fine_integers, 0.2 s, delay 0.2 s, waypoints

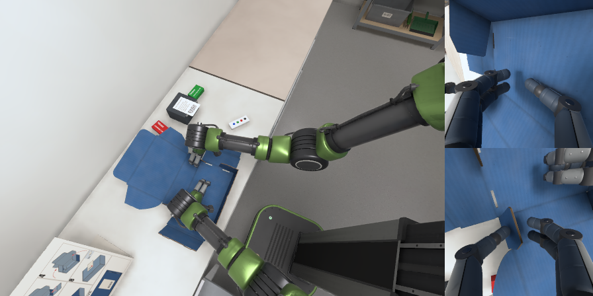R 590 -111 76, 16 30 -94, 1 95 31, 26, tips 0 -22 145, 12 21 146, -12 21 146. L 517 -19 27, 3 -72 -70, -2 70 -72, 22, tips 0 18 144, 12 -21 146, -12 -21 147. Base. Camera 323 132 903, 21 -37 -91, -90 -43 -4
59047,-11141,7647,556,29484,4643,2585,0,-2210,14537,1151,2083,14637,-1151,2088,14638,51693,-1937,2748,-419,28759,-12144,2174,0,1782,14378,1152,-2122,14641,-1151,-2083,14657,0,0,0

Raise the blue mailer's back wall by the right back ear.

59420,-12460,7247,-616,30594,2559,2691,0,-2299,14605,1151,2093,14632,-1151,2014,14638,51497,-1751,1575,-499,28781,-12272,5907,0,5524,14678,1151,-2156,14651,-1151,-2169,14675,3,16,5
